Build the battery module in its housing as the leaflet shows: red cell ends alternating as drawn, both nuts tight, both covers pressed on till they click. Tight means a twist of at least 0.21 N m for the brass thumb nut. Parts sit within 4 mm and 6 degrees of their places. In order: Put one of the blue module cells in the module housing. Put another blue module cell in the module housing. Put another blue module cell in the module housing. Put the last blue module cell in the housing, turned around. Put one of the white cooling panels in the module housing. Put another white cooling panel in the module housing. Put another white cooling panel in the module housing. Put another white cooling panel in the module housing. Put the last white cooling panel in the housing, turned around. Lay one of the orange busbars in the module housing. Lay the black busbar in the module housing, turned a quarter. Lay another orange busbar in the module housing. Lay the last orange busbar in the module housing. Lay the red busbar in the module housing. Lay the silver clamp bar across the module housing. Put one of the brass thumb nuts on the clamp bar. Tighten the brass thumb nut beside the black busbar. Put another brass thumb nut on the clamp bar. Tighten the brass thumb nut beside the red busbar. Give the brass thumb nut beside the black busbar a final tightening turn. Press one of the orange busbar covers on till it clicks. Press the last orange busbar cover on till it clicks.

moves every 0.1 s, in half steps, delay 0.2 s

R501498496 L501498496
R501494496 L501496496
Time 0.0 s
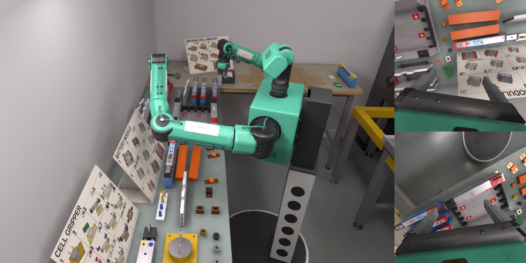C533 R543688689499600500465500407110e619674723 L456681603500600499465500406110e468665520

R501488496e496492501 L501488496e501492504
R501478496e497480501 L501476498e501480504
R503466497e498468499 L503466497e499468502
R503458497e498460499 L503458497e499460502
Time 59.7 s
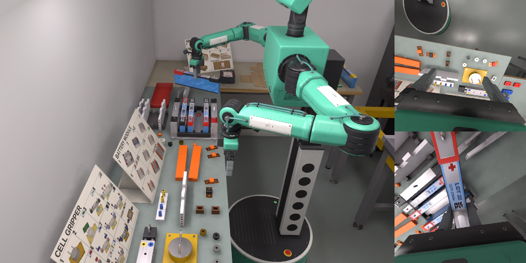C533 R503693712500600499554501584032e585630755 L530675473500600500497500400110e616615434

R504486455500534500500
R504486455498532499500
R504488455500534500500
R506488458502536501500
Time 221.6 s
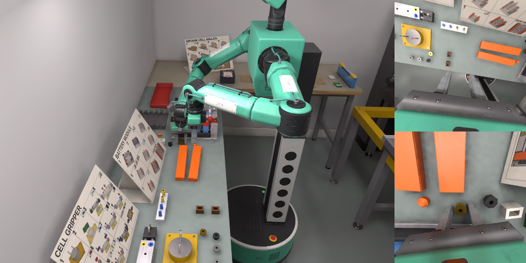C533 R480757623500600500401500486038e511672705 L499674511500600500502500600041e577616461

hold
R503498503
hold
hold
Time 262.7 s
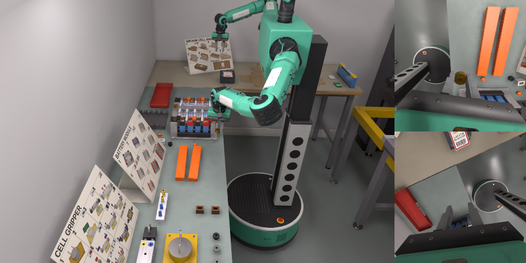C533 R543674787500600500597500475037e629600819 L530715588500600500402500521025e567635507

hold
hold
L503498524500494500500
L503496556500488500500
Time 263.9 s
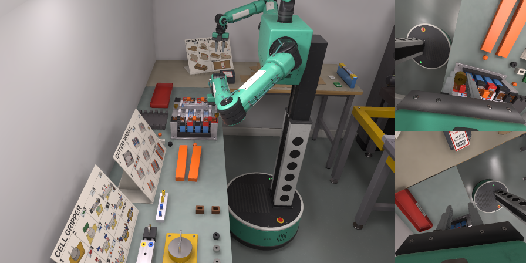C533 R544674788500600500597500475037e629600819 L530713631500600500401500489025e535654538

L503494619502474501500
L504496617502474501500
L505504613502474501500
L504512609502474501500
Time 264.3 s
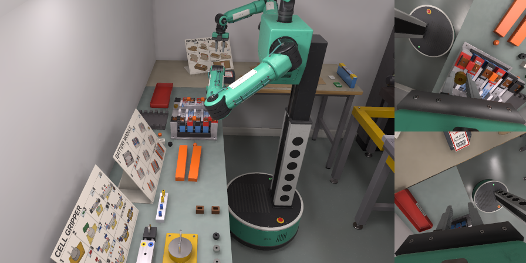C533 R544674788500600500597500475037e629600819 L530713657500600500405500469025e524662564

L503526587502480501500
L502536564502486501500e501522566
L502538532502492501500e504516533
L501532509
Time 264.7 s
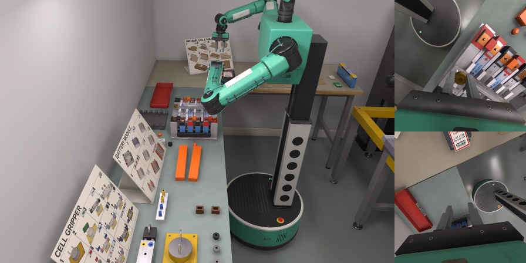C533 R544674788500600500597500475037e629600819 L530717675500600500410500456025e522668581

L501518496
hold
hold
hold
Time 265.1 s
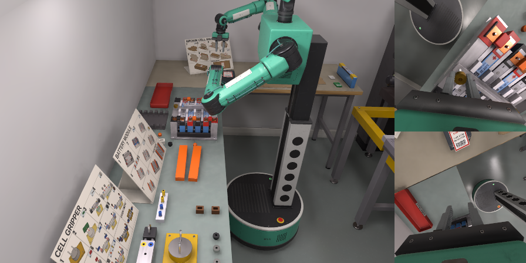C533 R544674788500600500597500475037e629600819 L530722678500600501411500454025e523670585

hold
L501502498
L501506498500498500500
L502510501
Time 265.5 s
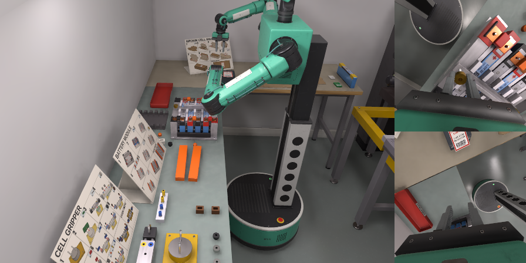C533 R544674788500600500597500475037e629600819 L530723678500600501411500454025e523670585

L502510501500498500500
L502508501
L503508499499498502500
L503508499
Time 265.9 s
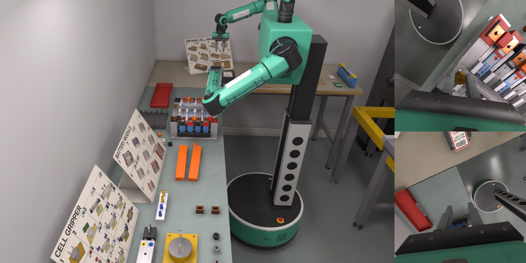C533 R544674788500600500597500475037e629600819 L530725678500600500412500453025e524671585

L503508499500500500500
L501508496
L501510496
L501510496
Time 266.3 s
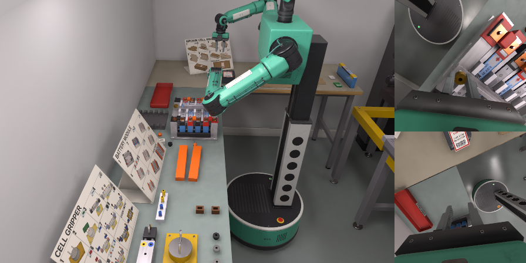C533 R544674788500600500597500475037e629600819 L530727679500600500412500452025e525672586

L501510496
L503508497
L501508496
L501498496
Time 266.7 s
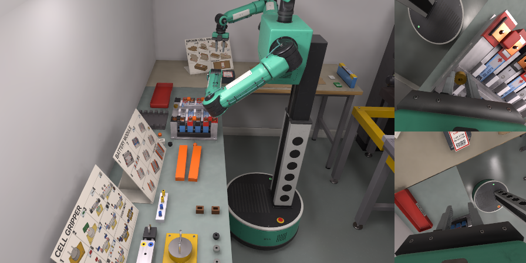C533 R544674788500600500597500475037e629600819 L530729679500600500412500452025e525673586

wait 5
L501498496500500500514
L501498496500500500511
hold
hold
hold
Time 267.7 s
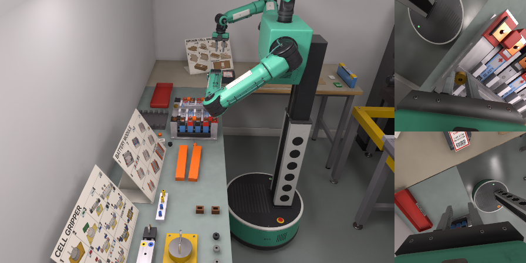C533 R544674788500600500597500475037e629600819 L530729679500600500412500452025e525673586

hold
hold
hold
hold
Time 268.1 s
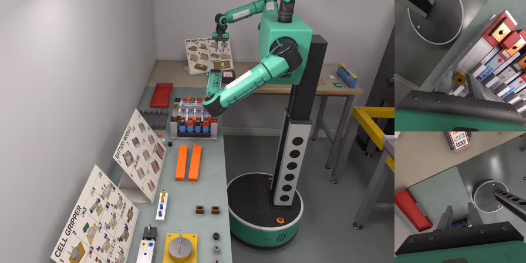C533 R544674788500600500597500475037e629600819 L530729678500600500412500452036e525673586

L503496497
L504494495498500499482
L504494495
L503496497
hold
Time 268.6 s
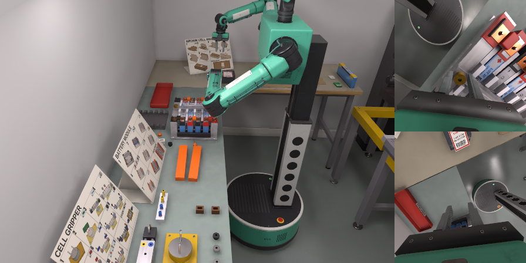C533 R544674788500600500597500475037e629600819 L530729678500600499412500452026e525673586

hold
L501496496500500500492
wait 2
L501496496499514502500
L501496496499534502500
L503498499500564500500
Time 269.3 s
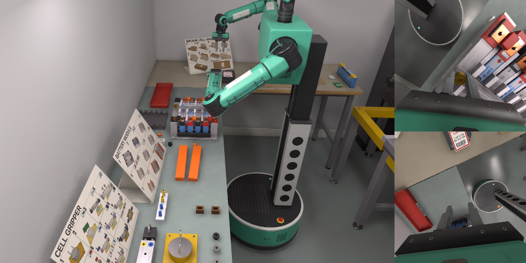C533 R544674788500600500597500475037e629600819 L530729678500600499410500456025e525673586

L503500499500592500500
L503498499500604500500
L503498497500606500500
L503498497500604500500
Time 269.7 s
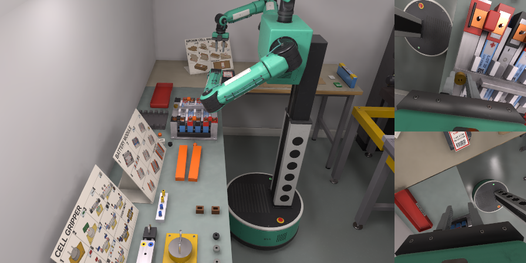C533 R544674788500600500597500475037e629600819 L530729678500600499401500514025e520666586

L503498497500606500500e475452511
L505498497500606500500
L505498497500606500500
L505498497500606500500
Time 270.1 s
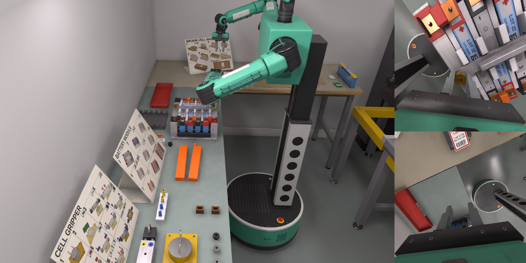C533 R544674788500600500597500475037e629600819 L530729678500600500439500579025e515656588

L506498496500606500500
L506498496500606500500
L506498496500606500500
L506498496500606500500
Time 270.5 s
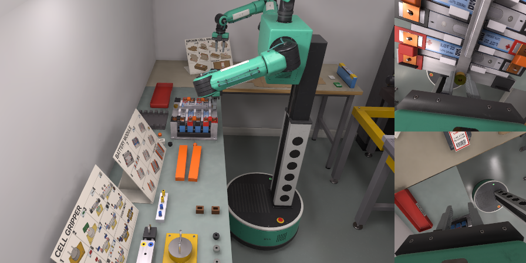C533 R544674788500600500597500475037e629600819 L530729678500600500502500600025e513650590

L506498496500604500500e488460517
L506498494500608500500
L506498494500604500500
L506498494500590500500
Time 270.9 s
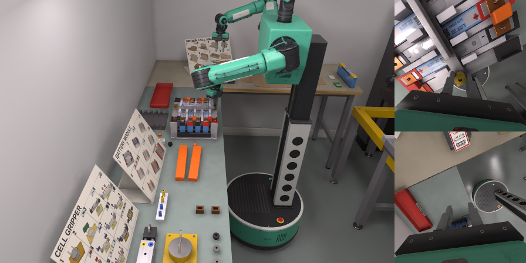C533 R544674788500600500597500475037e629600819 L530729679500600500578500562025e510640594

L506498494500572500500
L506498494500542500500
hold
L504498493500502500500
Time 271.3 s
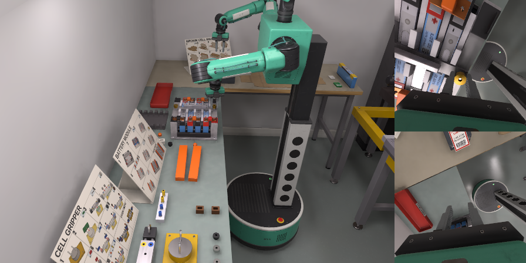C533 R544674788500600500597500475037e629600819 L530729679500600500599500515025e509636596

hold
hold
L503498497500500500500
hold
hold
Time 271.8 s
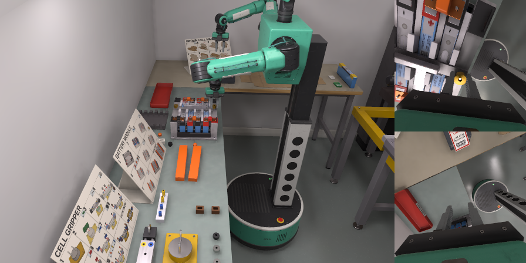C533 R544674788500600500597500475037e629600819 L530729679500600500599500513025e509635597

hold
L503498499500500500500
hold
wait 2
L503498499500496500514
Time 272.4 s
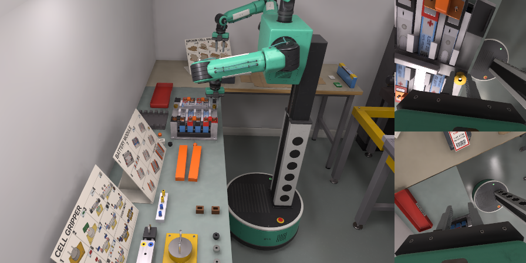C533 R544674788500600500597500475037e629600819 L530729679500600500599500512025e509635597

L503498497500482500511
L504498495500462500500
L502498494500430500500
L501498496500404500500
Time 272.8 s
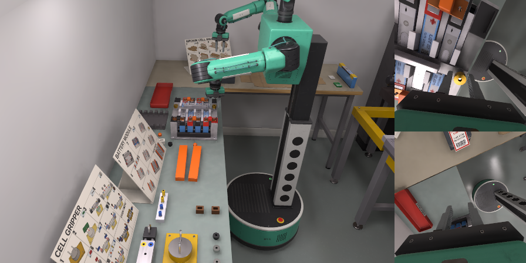C533 R544674788500600500597500475037e629600819 L530729679500600500598500521036e509636597

L501498498500390500500
L503498497500388500500
L503498499500386500500e510534489
L503498499500388500500
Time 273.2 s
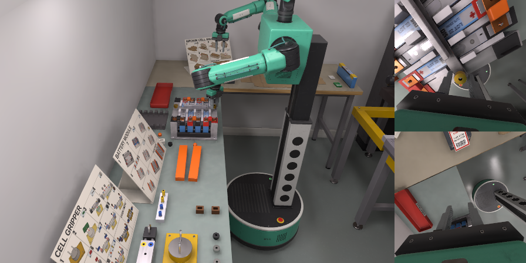C533 R544674788500600500597500475037e629600819 L530729678501600500561500579036e510642593

L501500498500386500500
L501500498500386500500
L501498498500386500500
L503498499500388500500
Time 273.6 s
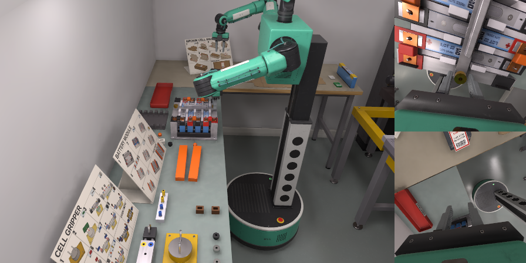C533 R544674788500600500597500475037e629600819 L530729678500600500472500596036e514653589

L503498499500390500500
L501500498498386499500e520540496
L501500496498386499500
L501498496500386500500
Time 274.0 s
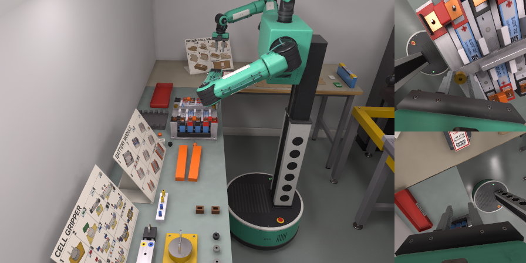C533 R544674788500600500597500475037e629600819 L530729678500600500411500545036e518662587

L503498497500388500500
L503498499500388500500
L503500499499386502500
L501500498500388500500e533544502
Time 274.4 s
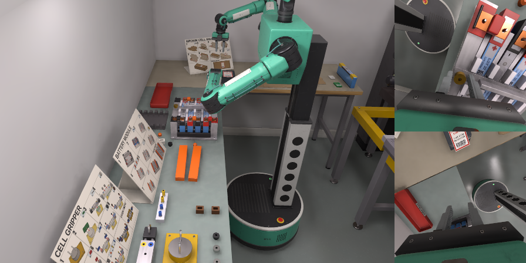C533 R544674788500600500597500475037e629600819 L530729678500600500407500464036e524672586

L503498499500388500500
L501498498500388500500
L503498499500388500500
L501498498500388500500e543546510
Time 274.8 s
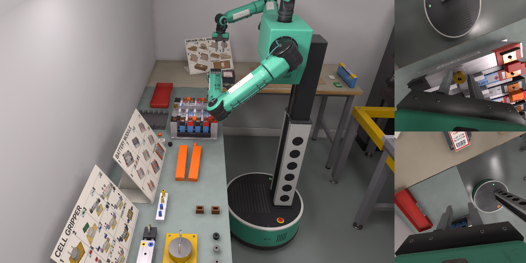C533 R544674788500600500597500475037e629600819 L530729678500600499463499407036e532682586

L503500499500388500500
L501500498499386502500
L503498497499386502500e530528510
L503498499500390500500e522520509
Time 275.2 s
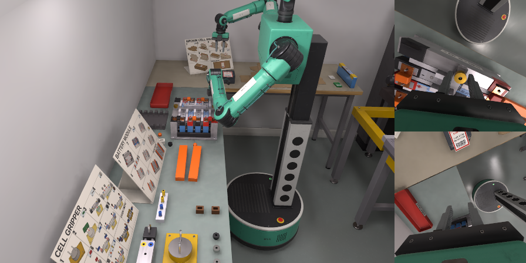C533 R544674788500600500597500475037e629600819 L530729678501600499544499410036e543693589

L499498497500404500500
L501500498500426500482
L503498497499472502500
L504498499501520503500
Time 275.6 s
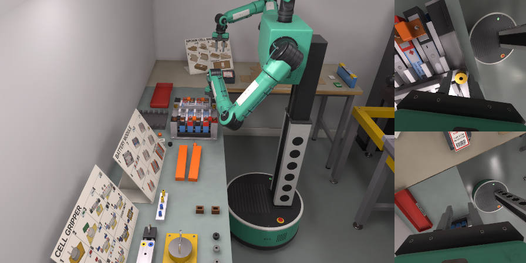C533 R544674788500600500597500475037e629600819 L530729678501600499591499459035e549698591

L501498498502566501500e458468486
L501498498500598500500
L501498498499610502500
L501498498499614502490
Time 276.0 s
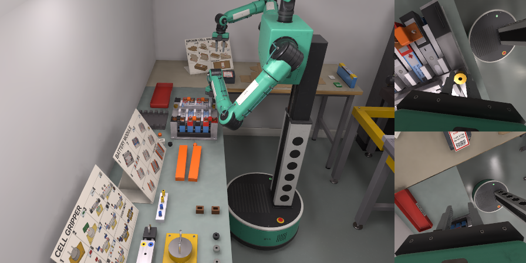C533 R544674788500600500597500475037e629600819 L530729678501600499576499435026e546696590

L503498499500614500500e446446491
L503498499500614500500
L503498497500612500500
L503498497500612500500
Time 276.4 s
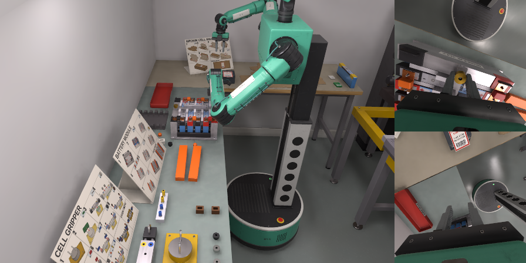C533 R544674788500600500597500475037e629600819 L530729678500600499503499400025e535685587

L503498497500614500500e458446499
L503498497502612501500
L503498497502614501500
L503498497500612500500
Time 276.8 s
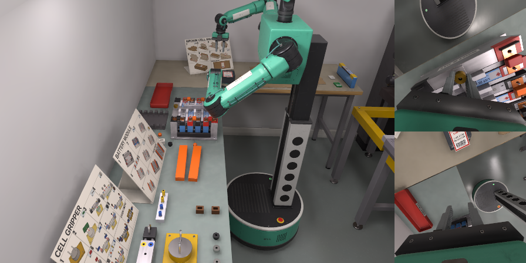C533 R544674788500600500597500475037e629600819 L530729679500600499422500438025e524672586

L504498495499612502500
L502498494500612500500e472450510
L502498494500614500500
L502498494499614502500
